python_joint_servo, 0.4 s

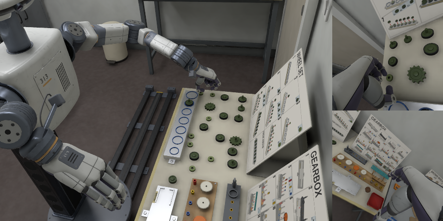R joints 4 112 17 120 98 -65 37, 460 -362 336, 0 0 -100, 100 0 0, 96, tips 15 -12 123, 21 106 124, 4 106 125, -13 107 122, -28 104 102. L joints 46 61 -54 103 37 -73 66, 578 374 38, -1 0 -100, -90 -43 0, 15, tips 17 -25 106, 17 -67 107, 6 -43 73, -10 -40 65, -21 -39 59. Torso joints 656. Base. Camera 747 -654 872, -26 70 -67, 96 26 -9
right.servo_j([0.062, 1.954, 0.288, 2.087, 1.703, -1.134, 0.652])
right.gripper.move(0.096)
right.move_thumb(0.015, -0.012, 0.123)
right.move_index(0.021, 0.106, 0.124)
right.move_middle(0.004, 0.106, 0.125)
right.move_ring(-0.013, 0.107, 0.122)
right.move_little(-0.028, 0.104, 0.102)
left.servo_j([0.800, 1.062, -0.948, 1.797, 0.637, -1.279, 1.150])
left.gripper.move(0.015)
left.move_thumb(0.017, -0.025, 0.106)
left.move_index(0.017, -0.067, 0.107)
left.move_middle(0.006, -0.043, 0.073)
left.move_ring(-0.010, -0.040, 0.065)
left.move_little(-0.021, -0.039, 0.059)
torso.move(0.656)
base.move(0.000, 0.000, 0.000)

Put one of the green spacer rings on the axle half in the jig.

right.servo_j([0.063, 1.953, 0.288, 2.087, 1.703, -1.135, 0.652])
left.servo_j([0.806, 1.023, -0.942, 1.684, 0.615, -1.261, 1.158])
left.move_index(0.018, -0.068, 0.107)
left.move_middle(0.006, -0.043, 0.074)
left.move_ring(-0.010, -0.040, 0.066)
